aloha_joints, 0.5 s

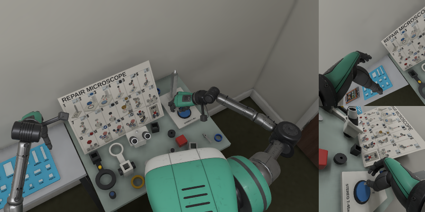R joints 50 73 -44 107 92 -44 -36, 547 -264 58, 24 3 -97, 56 81 17, 19, tips 15 30 124, 24 64 126, 6 64 125, -10 40 66, -22 39 59. L joints 103 61 -53 101 75 -98 33, 540 296 341, 0 0 -100, -100 0 0, 96, tips 15 12 123, 21 -106 124, 4 -106 125, -13 -107 122, -28 -104 102. Torso joints 179. Base. Camera -44 184 1229, 47 -27 -84, -48 -88 2
[1.805, 1.073, -0.919, 1.769, 1.311, -1.711, 0.583, 1.00, 0.015, 0.012, 0.123, 0.021, -0.106, 0.124, 0.004, -0.106, 0.125, -0.013, -0.107, 0.122, -0.028, -0.104, 0.102, 0.881, 1.278, -0.775, 1.872, 1.613, -0.768, -0.636, 0.20, 0.015, 0.030, 0.124, 0.024, 0.064, 0.126, 0.006, 0.064, 0.125, -0.010, 0.040, 0.066, -0.022, 0.039, 0.059, 0.179, 0.000, 0.000, 0.000]

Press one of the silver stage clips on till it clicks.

[1.805, 1.073, -0.919, 1.769, 1.311, -1.711, 0.583, 1.00, 0.015, 0.012, 0.123, 0.021, -0.106, 0.124, 0.004, -0.106, 0.125, -0.013, -0.107, 0.122, -0.028, -0.104, 0.102, 1.036, 1.049, -0.777, 1.541, 1.760, -1.173, -1.123, 0.20, 0.015, 0.030, 0.124, 0.024, 0.064, 0.126, 0.006, 0.064, 0.125, -0.010, 0.040, 0.066, -0.022, 0.039, 0.059, 0.179, 0.000, 0.000, 0.001]
